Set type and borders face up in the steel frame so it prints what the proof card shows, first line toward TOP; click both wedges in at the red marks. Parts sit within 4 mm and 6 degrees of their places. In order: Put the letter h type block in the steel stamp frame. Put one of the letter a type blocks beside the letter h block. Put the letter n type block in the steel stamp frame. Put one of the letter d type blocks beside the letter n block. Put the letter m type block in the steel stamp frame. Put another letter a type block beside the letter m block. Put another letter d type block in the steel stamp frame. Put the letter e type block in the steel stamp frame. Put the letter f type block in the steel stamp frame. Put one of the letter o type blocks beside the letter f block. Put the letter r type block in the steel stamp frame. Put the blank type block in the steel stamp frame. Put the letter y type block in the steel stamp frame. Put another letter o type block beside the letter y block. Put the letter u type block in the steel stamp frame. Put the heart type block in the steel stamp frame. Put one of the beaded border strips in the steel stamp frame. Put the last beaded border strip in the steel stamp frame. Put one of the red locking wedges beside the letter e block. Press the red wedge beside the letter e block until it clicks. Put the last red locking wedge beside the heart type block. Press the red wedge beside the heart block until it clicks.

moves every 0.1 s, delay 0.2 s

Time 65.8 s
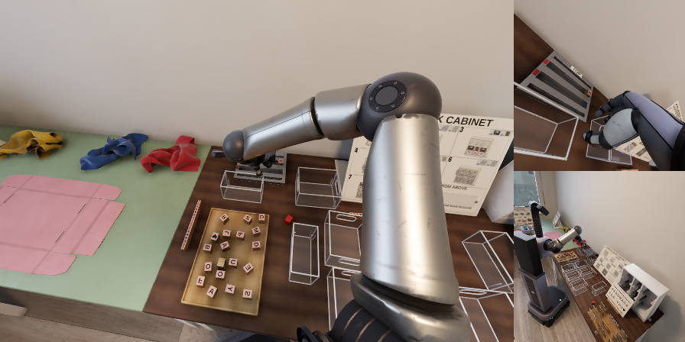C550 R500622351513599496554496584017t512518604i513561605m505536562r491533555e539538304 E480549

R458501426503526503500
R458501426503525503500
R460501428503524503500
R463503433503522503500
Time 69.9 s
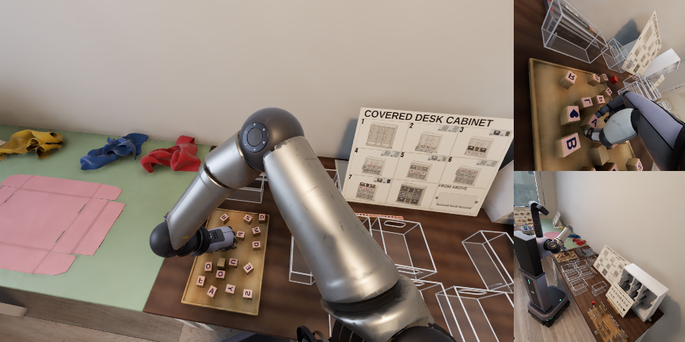C550 R474645304503600501590497542010t512523605i512555606m506536562r491533555e501549302 E480549

R500494500
R500484500t501512497m500500497r500500498
R500467500m500500497r500500498
R500451499r500500498
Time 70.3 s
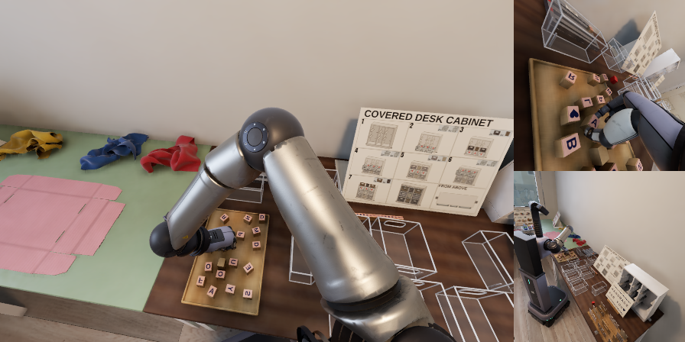C550 R474645304503600501590497542009t512524604i513553605m506536560r491534553e501549302 E480549

R500441500m500500497r500500498
R502438502
R506448511500496499500m500500497r500501498
R512464525500491499500
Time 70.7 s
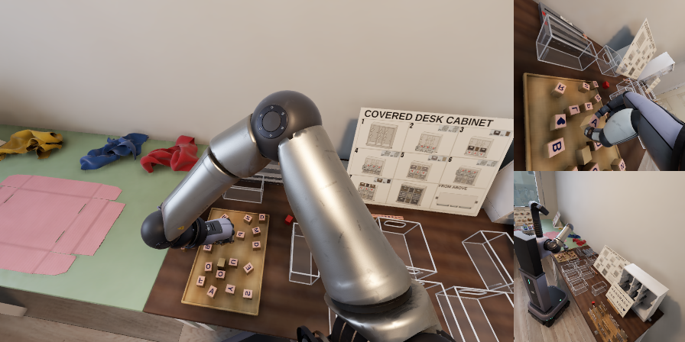C550 R474632304503600502590497542009t512524604i513554605m506537557r491534551e506541301 E480549

R520481543500485499500
R528492559500479500500m500501498r500501498
R534497571500475500500
R537498576500473500500
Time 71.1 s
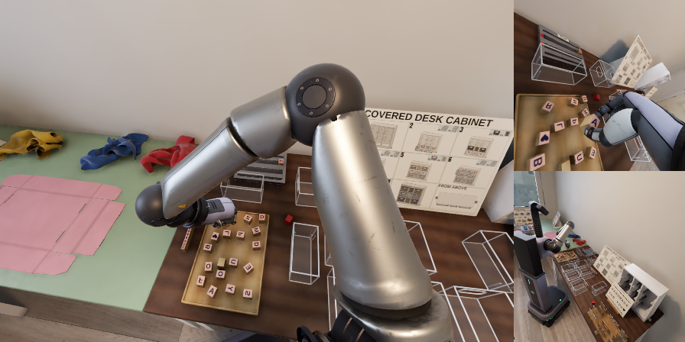C550 R477619311503600502587496549009t512524604i513554605m506537554r491535549e516533299 E480549

R538499578501472500500
R538499579501472500500
R538499580501472500500
R539499580501472499500
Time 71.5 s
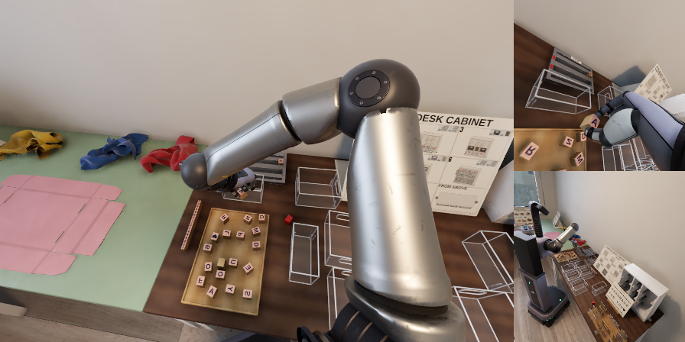C550 R488618333502600501570498571009t512524604i513554605m506538553r491535547e531534302 E480549

R539500580501472499500
R539500580502471500500
R537501575502473500500
R533504566502476500500
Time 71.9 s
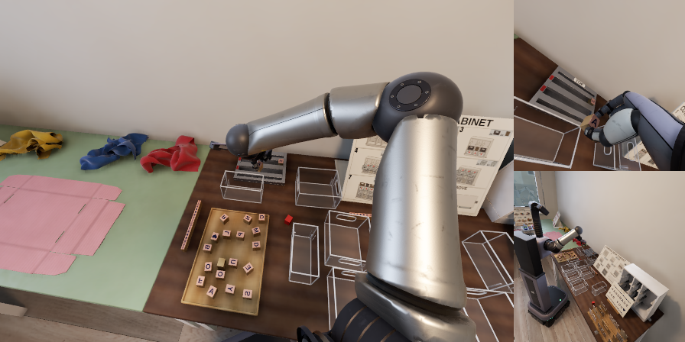C550 R500618359502600502546498589009t512524604i513554605m506538553r491535547e545538303 E480549

R525513551502482500500
R516527533501488500500
R508541518
R503550507
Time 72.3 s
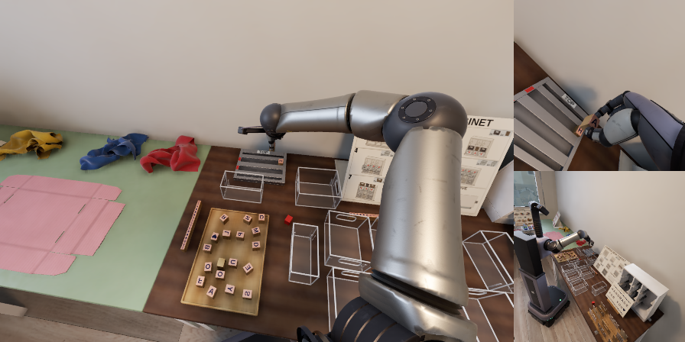C550 R510620380501600503520497598009t512524604i513554605m506538553r491535547e552545305 E480549

R500549502
R499539499
R499526499
hold
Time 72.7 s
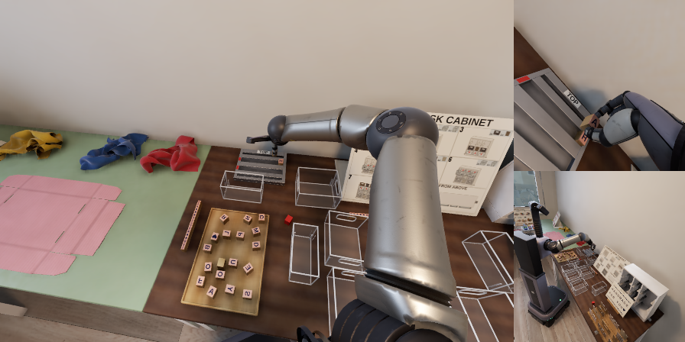C550 R513634385501600503515497599009t512524604i513554605m506538553r491535547e550553308 E480549

hold
hold
hold
hold
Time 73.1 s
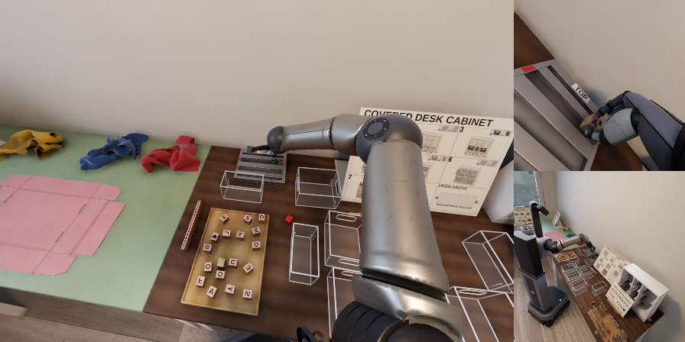C550 R513641385501600503515497599009t512524604i513554605m506538553r491535547e548557310 E480549

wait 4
R500500498
R501501497500501500500
R502503497500502500500
R503504497
R504505498
R504506498
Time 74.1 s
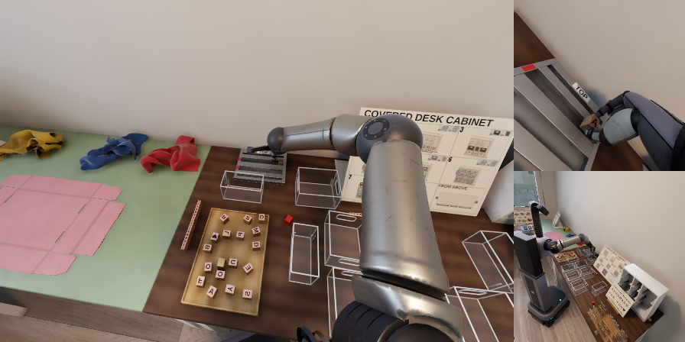C550 R513641385501600503516497599009t512524604i513554605m506538553r491535547e548557310 E480549

R504506498
R503506498
R501505499
R500503499
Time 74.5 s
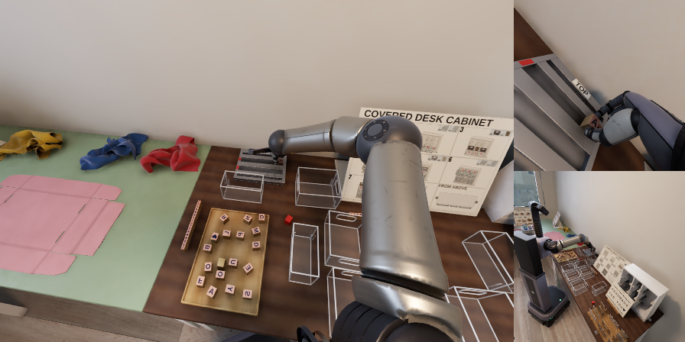C550 R514643384501600503517497599009t512524604i513554605m506538553r491535547e548558310 E480549

hold
hold
Rt502511497r500501500
Rt501505499i500495499
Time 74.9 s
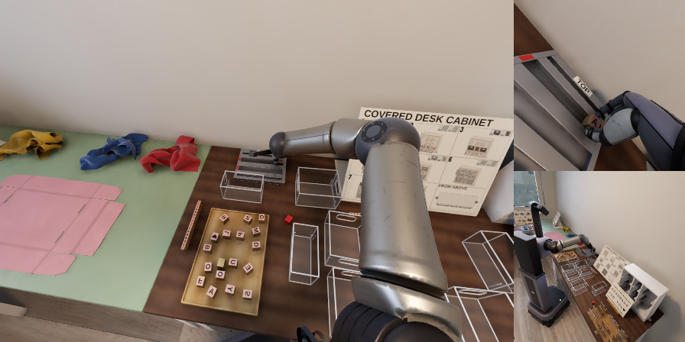C550 R515645384501600503517497599009t512524604i513554605m506538553r491535547e548558310 E480549

R500498499t500499500i500501500r500499500
R500497499t500498500i500502500r500499500
R500496499t500497500i501503500
R500489499t500496500i500503500
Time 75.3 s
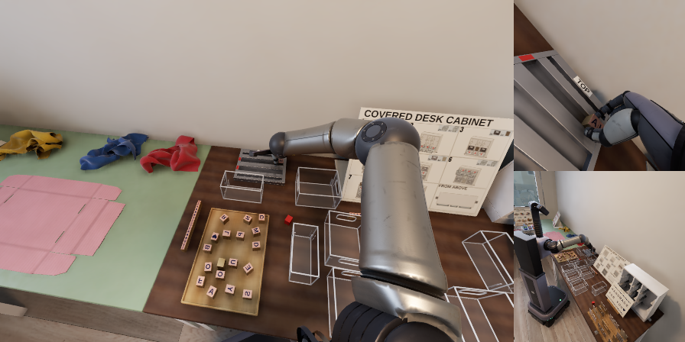C550 R515645384501600503517497599011t512523604i513555605m506538553r491535547e548558310 E480549

R499480498i500503500
R498464496501498500500m500499504r500499504
R496451491501495500500i500502500m500498506
R491446479500488500500m500498506r500499506
